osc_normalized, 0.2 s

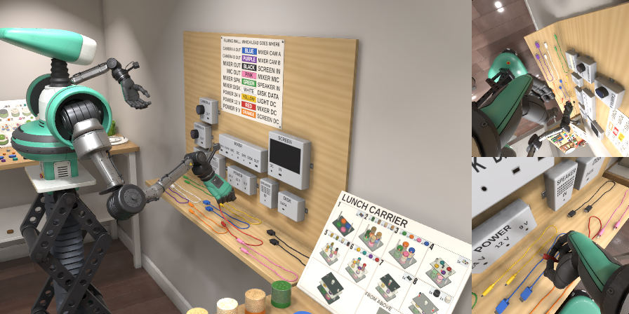R 520 -221 86, 36 50 -79, 46 -83 -33, 0, tips 17 36 105, 18 57 108, 6 45 62, -10 43 55, -22 42 50. L 406 253 408, 35 -91 -21, -10 -25 96, 20, tips 15 -29 124, 21 -64 125, 4 -65 125, -12 -65 122, -28 -67 109. Base. Camera -315 -1697 737, 49 82 -28, 86 -51 1

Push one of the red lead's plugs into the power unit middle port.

[-0.002, 0.091, 0.066, 0.057, 0.018, -0.214, 1.00, 0.000, 0.000, 0.000, 0.000, 0.000, 0.000, 0.000, 0.000, 0.000, 0.000, 0.000, 0.000, 0.000, 0.000, 0.000, 0.000, 0.000, 0.000, 0.000, 0.000, 0.000, 0.58, 0.000, 0.000, 0.000, 0.000, 0.000, 0.000, 0.000, 0.000, 0.000, 0.000, 0.000, 0.000, 0.000, 0.000, 0.000, 0.000, 0.000, 0.000]
